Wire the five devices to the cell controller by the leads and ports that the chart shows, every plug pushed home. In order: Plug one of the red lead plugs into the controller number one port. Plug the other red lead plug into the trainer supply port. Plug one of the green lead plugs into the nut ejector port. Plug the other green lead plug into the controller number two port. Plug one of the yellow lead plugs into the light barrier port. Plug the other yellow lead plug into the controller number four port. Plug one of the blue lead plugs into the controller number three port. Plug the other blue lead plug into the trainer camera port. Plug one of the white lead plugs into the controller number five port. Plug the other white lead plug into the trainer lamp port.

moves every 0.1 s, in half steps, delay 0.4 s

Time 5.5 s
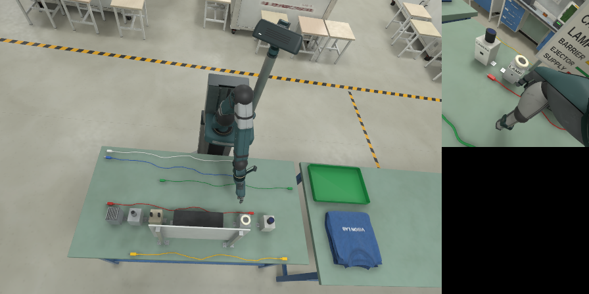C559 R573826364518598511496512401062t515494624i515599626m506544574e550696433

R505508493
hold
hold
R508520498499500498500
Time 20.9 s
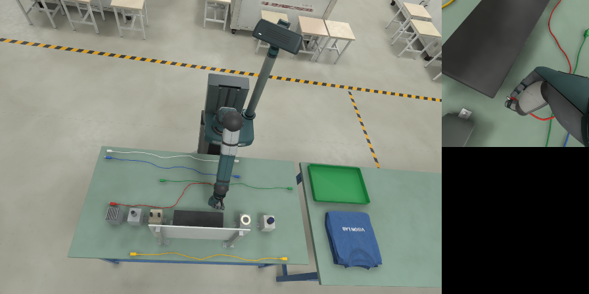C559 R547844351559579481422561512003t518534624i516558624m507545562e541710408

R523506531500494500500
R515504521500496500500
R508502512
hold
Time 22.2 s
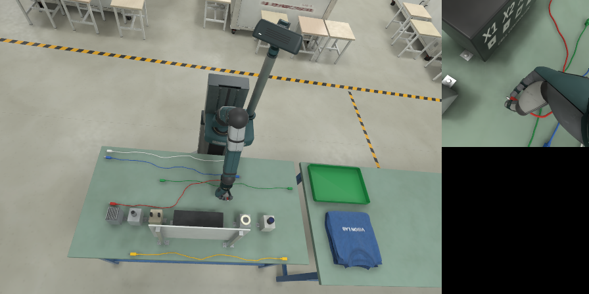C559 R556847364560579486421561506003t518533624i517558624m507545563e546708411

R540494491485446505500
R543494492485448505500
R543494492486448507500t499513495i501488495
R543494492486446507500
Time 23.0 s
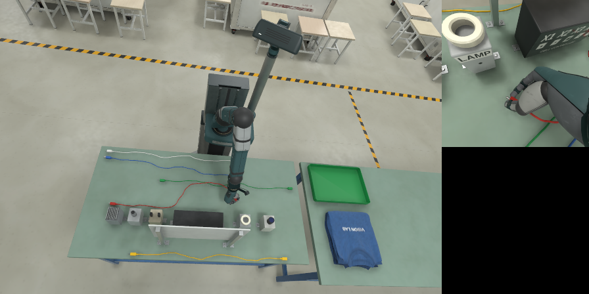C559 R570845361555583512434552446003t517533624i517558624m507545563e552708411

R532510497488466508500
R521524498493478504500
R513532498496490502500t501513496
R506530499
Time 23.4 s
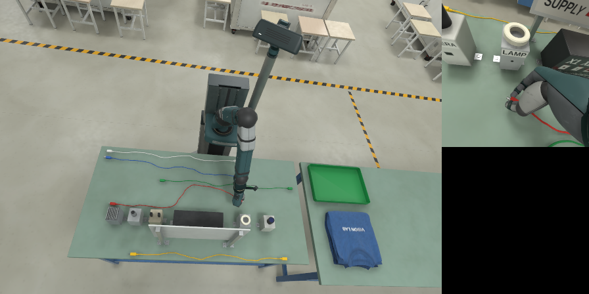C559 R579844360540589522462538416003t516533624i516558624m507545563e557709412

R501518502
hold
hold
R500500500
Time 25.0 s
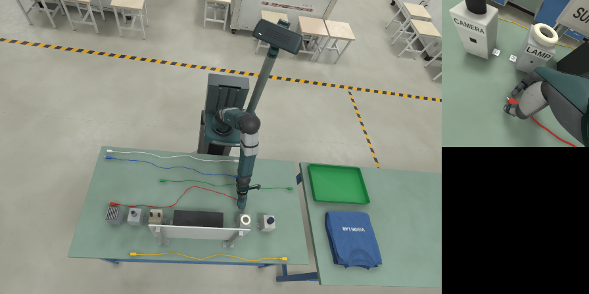C559 R583851359534591523473533410015t516525624i516565624m507544567e560713407

R497498499i499507502
R491478496497502499500i499508501m500500502
R482456496492504497500m500501502
R472452503477508494500i500500499
R463462512461510489500i500497499
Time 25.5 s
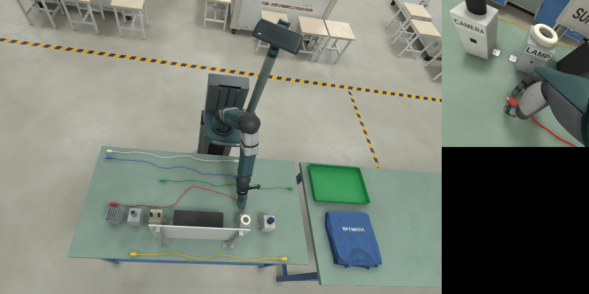C559 R583851359534591523473533409015t515525624i516566625m507543572e560713407

R465474515456510489500i500496500
R470482515461508490500
R480490510474506493500i500498500
R491496505485502497500
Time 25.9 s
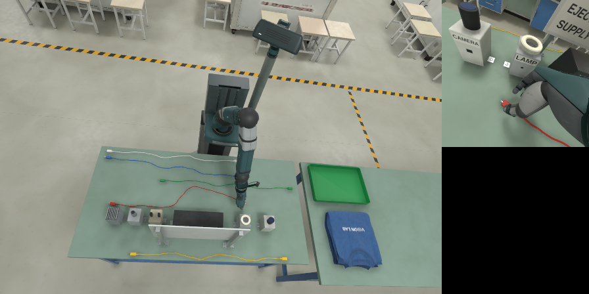C559 R578842359538592510470522407019t515525625i515572626m506544575e555707414

R496498502
hold
hold
hold
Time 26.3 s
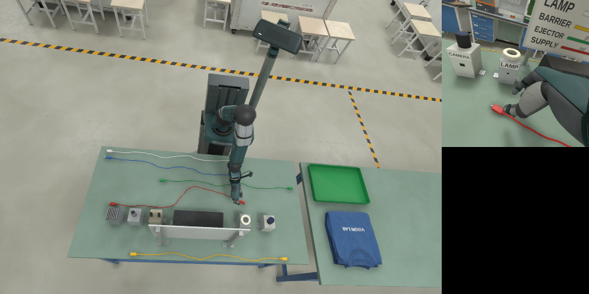C559 R573839361543589487466502406017t515525625i515570626m506544575e554707414

R512522501496506488500
R521542503492512479500
R523550506492510479500
R522550511494506483500
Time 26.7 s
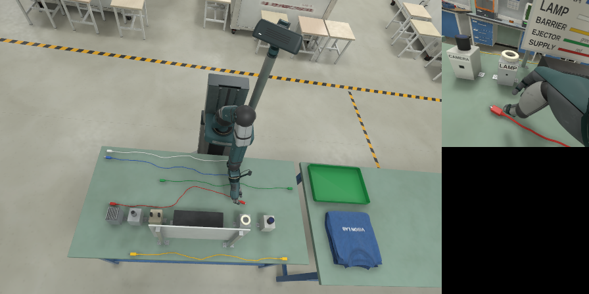C559 R573838361543589484466500406017t515525625i515569626m506544575e553707413

R515542508
R509532500498500496500
R504518500
R503506501
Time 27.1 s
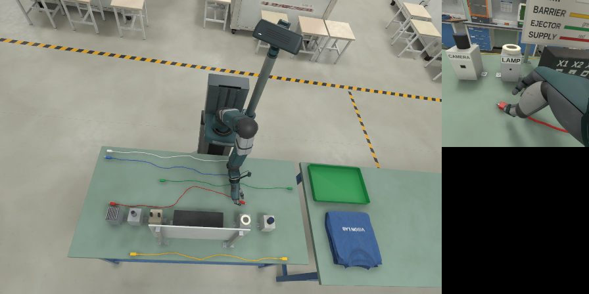C559 R578847361553582477460500408017t515525625i515569626m506544575e557716404

hold
Rt499499500
Rt499505500i500494500
hold
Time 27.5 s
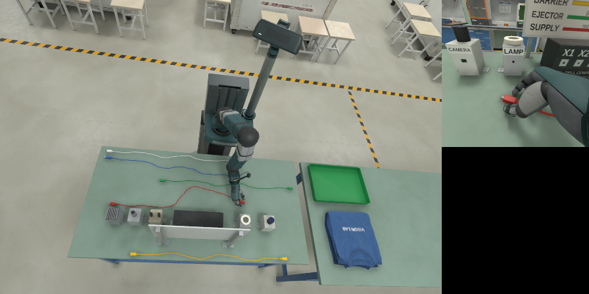C559 R579852362555580476460500409016t516525625i515569626m506544575e561724397

Rt499506500i500494500
Rt499506500i500493500
Rt499506500i501493500
Rt499506499i501493499
Rt499506499i501492499
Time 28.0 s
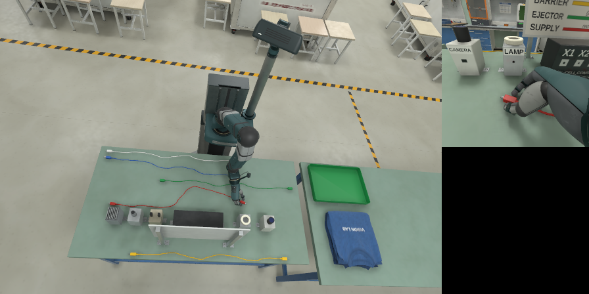C559 R580852362555580476460500408010t516529625i515565626m506544575e561724397

Rt500514495i502486495m500500498
Rt502526489i505474488m500500497
Rt503536482i507465480m500500497
Ri507466481m500500497
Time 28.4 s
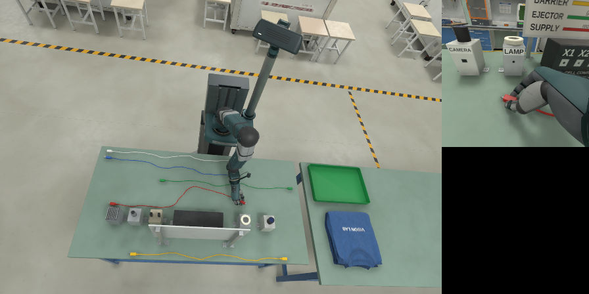C559 R580852362555580476460500408004t516533625i516560626m506544575e561724397

Rm500500497
R500498500m500500497
R502476495m500500497
R505450488t503531485i506468483m500500497
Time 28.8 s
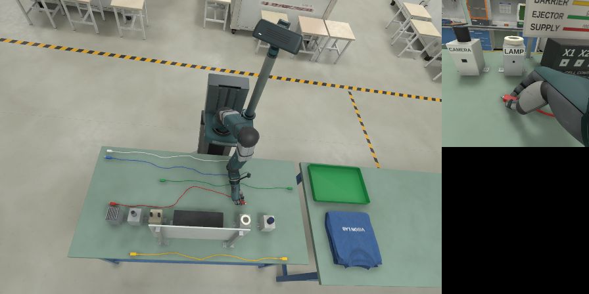C559 R580852362555580476460500408001t516535624i516558626m506544572e561724397

R512438485500498500500t502524490i505474488m500500497
R519438479500496500500t501517494i503482493m500500497
R522446477500496500500t501516494i503483493m500500497
R522454482500496500500m500500497
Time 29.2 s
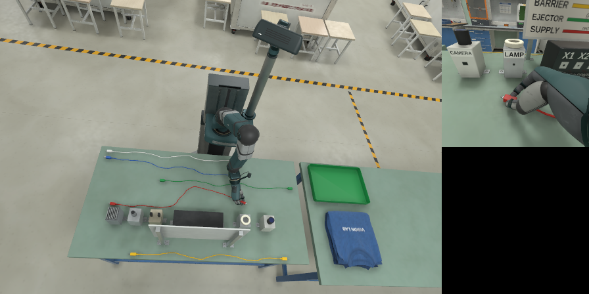C559 R580849361555580476460500408001t516535624i516558626m507544568e560722399

R515472490
hold
hold
hold
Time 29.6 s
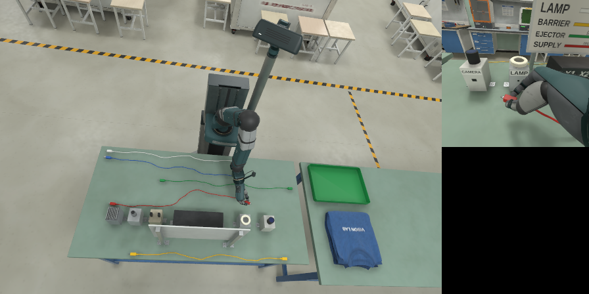C559 R584836357556580477462500407002t516535624i516559626m507544565e559711410

hold
hold
hold
R491494505508510494500
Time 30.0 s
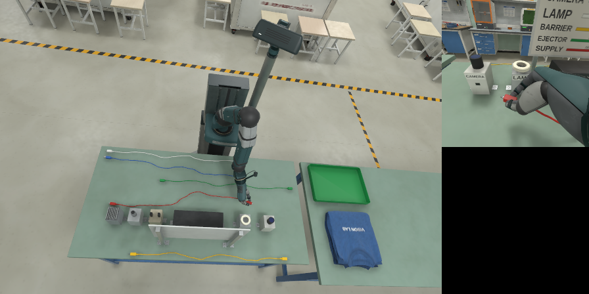C559 R585834356556580478463500407002t516535624i516559626m507544563e558708413

R484486508517520485500
R479480508522530477500
R478476505527536473500
R470476502528540475500t501518494i503481493m500501500
R460480500526542476500t502522492i504477491
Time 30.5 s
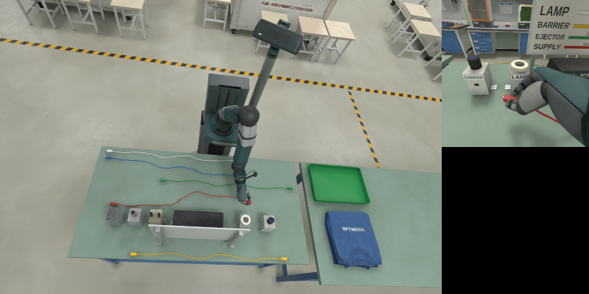C559 R584832357559578478456508410002t516535624i516559626m507544563e557706416

R448484500522544477500t503525490i505474489
R434488498521546480500t503529488i506471486
R420494498520548481500t503532485i506468483
R410498499516550483500t504535483i507466481
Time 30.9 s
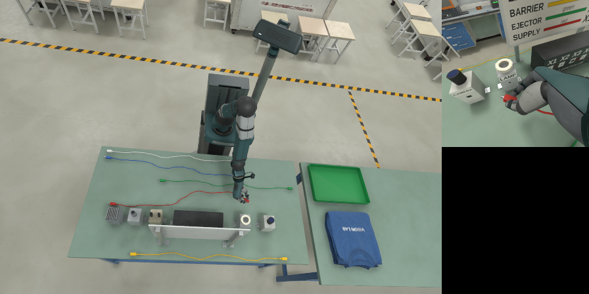C559 R578827357567570474436535431002t516535624i516558626m507545563e553700424

R402502501514550484500
R399508504513550486500
R403530509512546487500t504534483
R413552511510542488500
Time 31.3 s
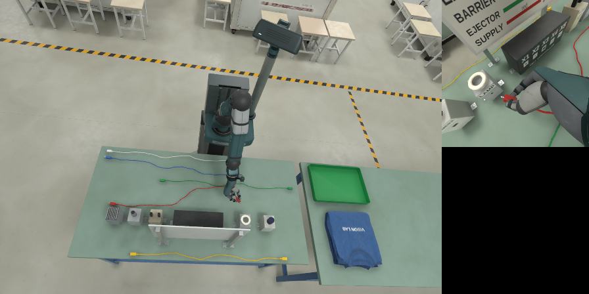C559 R564825357565565461424551459002t516535624i516558626m507545563e548698427

R438560493507530492500
R460554475504516495500
R478538466
R488520468500502500500
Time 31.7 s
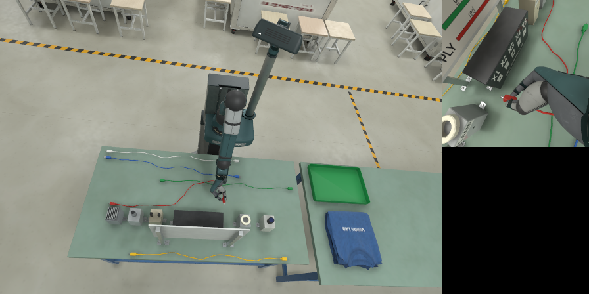C559 R542831358554563444423563497002t516535624i516558626m507545563e540700423

R494508479t503531485i506468483m500500499
R496504488t503524490i505474488
R499502494t501517494i503481492m500500498
R499502498t501516495i503483493m500500499
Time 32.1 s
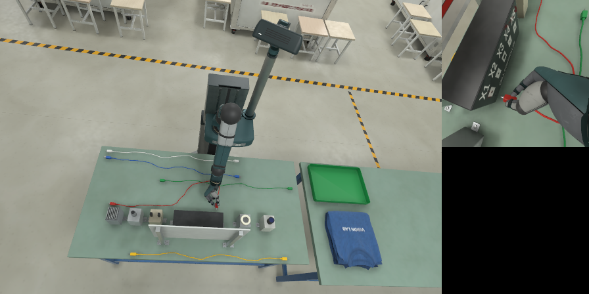C559 R538840352551563441424565504002t516535624i516558626m507545563e538706414

hold
Rm500500501
hold
hold
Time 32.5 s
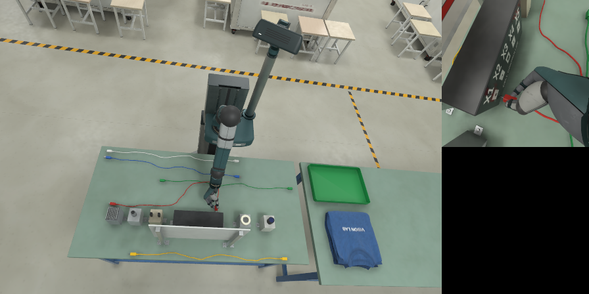C559 R537841349551563441424565504003t516534624i516558626m507545561e537708412

hold
R498498492
R499496485
R499498485
R500500487
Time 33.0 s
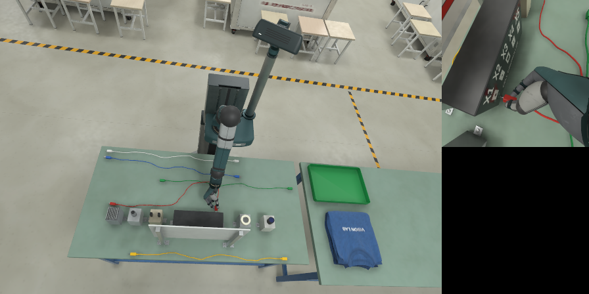C559 R537841349551563441424565504003t516534625i516558626m507545562e537708412

R501500488
R500498491
R501498493t503519493i503482493
R501498493t503523491i503478491
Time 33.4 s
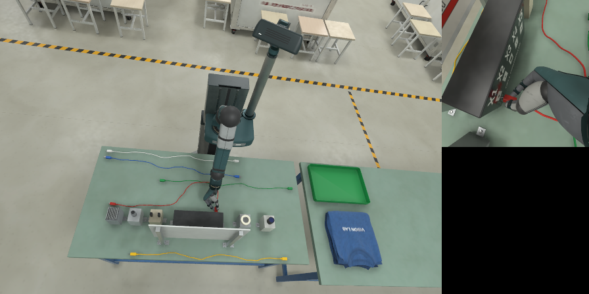C559 R537840347551563441424565504003t516534625i516558626m507545562e537708411

Rt504526489i504475488
Rt503528488i501470485
Rt506530486i498467481
Rt509533484i504464480
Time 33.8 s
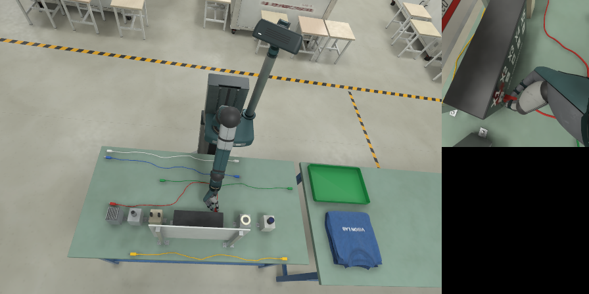C559 R537840345551563441424565504003t516534624i517559626m507545562e537709411

Rt510534483i506465480
Ri507466481
hold
hold
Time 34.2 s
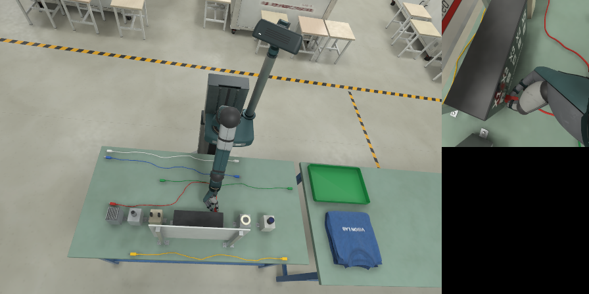C559 R537840345551563441424565504001t513536624i517559626m507545562e537708411

R502502495
R504500491500500500500
R504500487
R505500484
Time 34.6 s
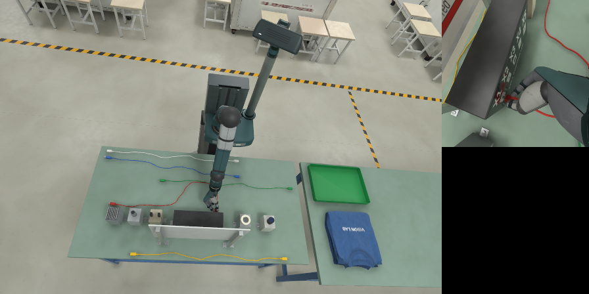C559 R537840345551562441424565504002t514535624i516558626m507545562e537708411

R504498482
R505498479
R503500479
R501502479t505533483
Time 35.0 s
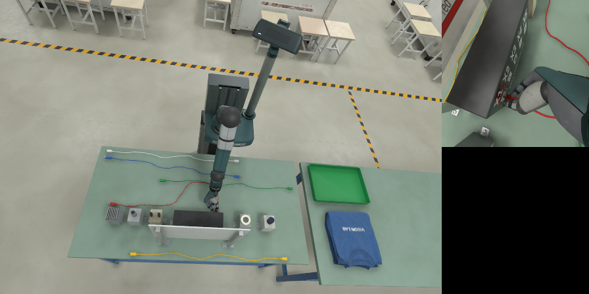C559 R537840344551562441424565504002t515536624i516559626m507545562e538709411

hold
hold
R503500485
hold
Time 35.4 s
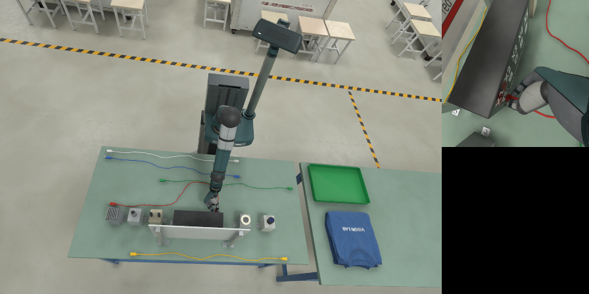C559 R538840344551563441425566504001t514536624i516559626m507545562e538709410

hold
R504500494t506524489i505471487
R503500496t502509497i502490497
R501500497t500499500i500501500
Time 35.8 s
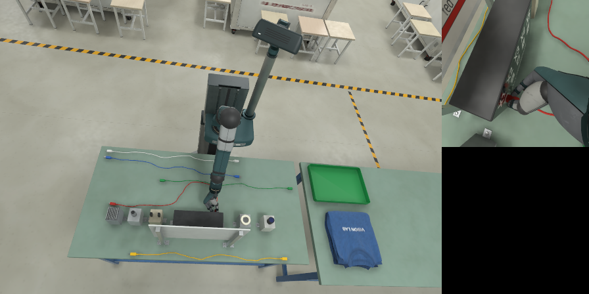C559 R537840342551563441425565504000t512537623i515560626m507545562e538709410

R501500497t500497500i499503500
R500500500t500495500i499504500
R497496504500502500500t502488500i499509499m500499505
R489478514500504500500t502490501m500498507
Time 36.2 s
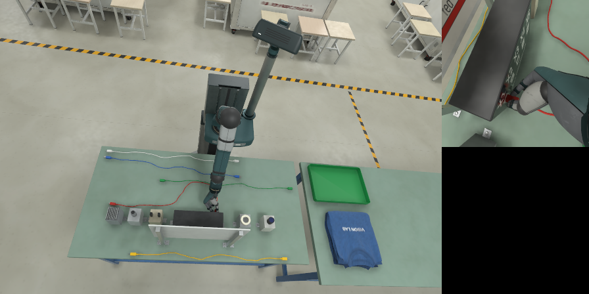C559 R537840342551562441424565504002t512536623i516561626m507545562e537709410

R479462524500506500500t503493501i500504499m499499508
R476460528500506500500m499500504
R481464525500506500500t501500500i500499500m500500502
R488476515500504500500m500500502
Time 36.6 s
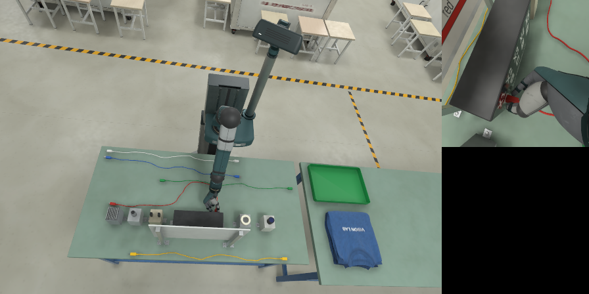C559 R536838343550562440425565505016t513526624i515569626m507544566e537707412

R493488508i500499500
Rm500500502
Rm500500502
Rm500500502
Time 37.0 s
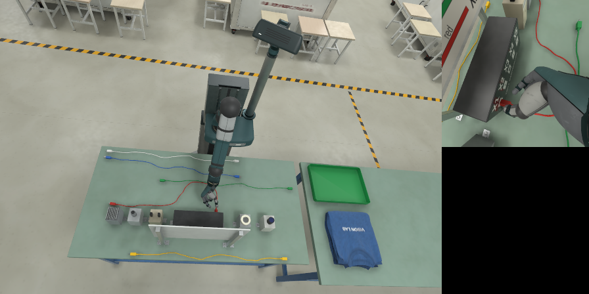C559 R532830349548562438425565507018t515524624i515570625m506544571e536702421

hold
R498498501500498500500t500493500i500506500
R492490502499488507500t500481500i500518500
R487480505497474517500t500471500i500528500
R481472507498462526500
R477468507498456530500
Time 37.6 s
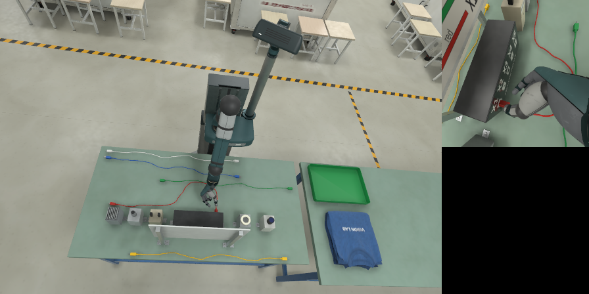C559 R531830349548562438425565508018t515524624i515570625m506543574e536701421

R477466507498454532500
R478464509499454534500i500501500
R478464509499454534500
R479466508499456534500
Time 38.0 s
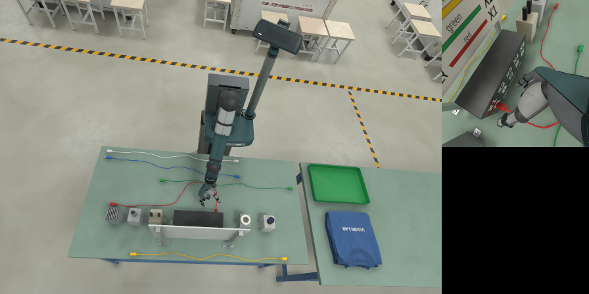C559 R528825350551569448416553489059t515497625i515597626m506543574e536699425

R479468508502456535500
R479468508503456537500
R481466507501456538500
R481468507503456537500
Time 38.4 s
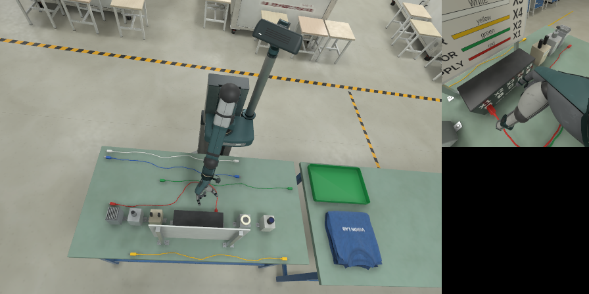C559 R523817353545583466415528455062t515494624i515599625m506543574e535695435

R484470508504460534500
R486472507503462532500
R488476506503468528500
R491482505502476521500
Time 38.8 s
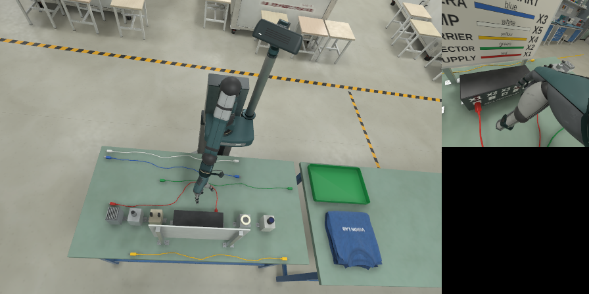C559 R518811355532592479428509431062t515494624i515599625m506543574e536693441

R495490503502486513500
hold
hold
hold
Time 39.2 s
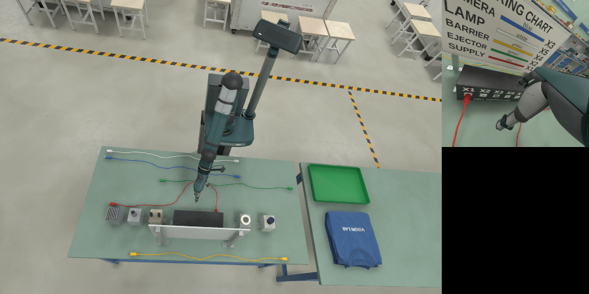C559 R515806357514598487448497415062t515494624i515599625m506543574e538692447

B500500503
B502500514
B504500528
R502500499 B506500542
R502500499 B507500554
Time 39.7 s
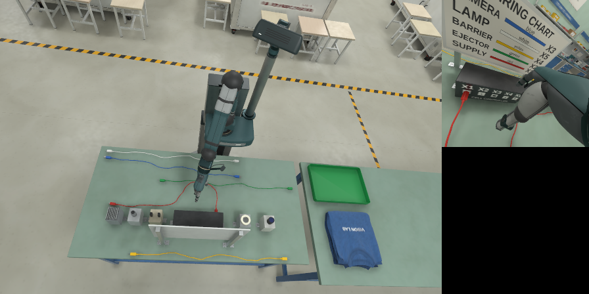C559 R514805357511599489451495413062t515494624i515599625m506543574e538691448

B508500563
B509501569
R502500499 B510501572
B510501571
